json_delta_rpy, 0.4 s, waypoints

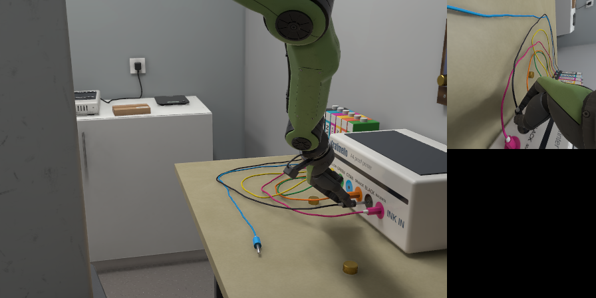R 125 -691 61, -37 -61 -70, 92 -18 -34, 4, tips 16 33 124, 16 60 126, 7 44 65, -10 42 58. Base. Camera -643 -54 461, 87 -40 -28, -42 -91 -1

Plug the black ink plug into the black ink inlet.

{"arm": {"position": {"x": -1.5, "y": -8.0, "z": 0.5}, "rotation": {"roll": 0.3, "pitch": -0.5, "yaw": 0.5}, "grip": 0.00, "thumb": {"thumb_x": 0.4, "thumb_y": 6.7, "thumb_z": -2.0}, "index": {"index_x": 1.6, "index_y": -7.3, "index_z": -1.9}, "middle": {"middle_x": -0.1, "middle_y": -0.1, "middle_z": -0.3}, "ring": {"ring_x": 0.0, "ring_y": -0.7, "ring_z": -0.4}}}
